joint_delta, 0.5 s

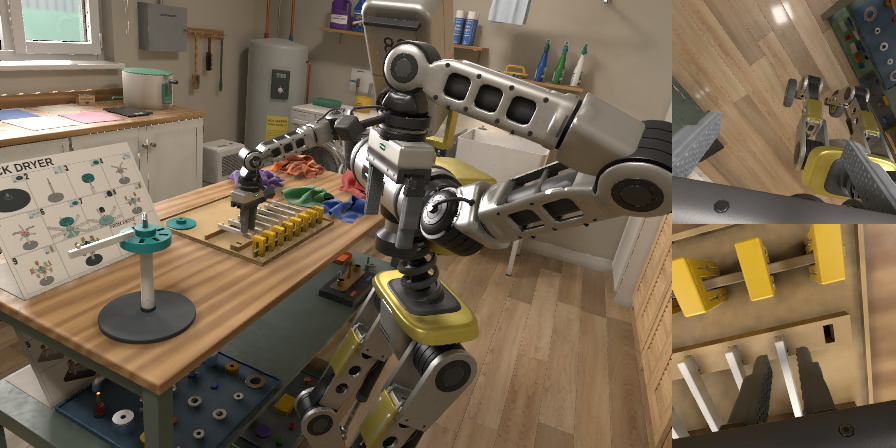R joints 81 101 -102 113 -97 70 -122, 282 -477 56, 0 0 -100, 70 71 0, 24. L joints 26 124 20 131 -33 101 -136, 199 277 388, 0 0 -100, 0 -100 0, 110. Torso joints 410. Base. Camera 478 857 631, -31 -88 -37, -95 29 11

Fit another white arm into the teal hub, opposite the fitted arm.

R481486480487489461505500
